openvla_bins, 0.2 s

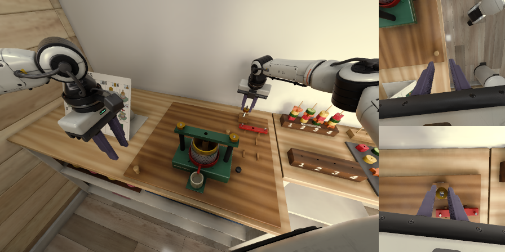R 307 -94 742, 12 52 85, 89 32 -33, 29. L -215 71 419, 0 71 70, -28 67 -68, 39. Base. Head -14 45. Camera 550, 0 -71 -71

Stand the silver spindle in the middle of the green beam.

127 116 114 128 127 127 32 128 128 128 128 128 128 77 128 128 128 128 128
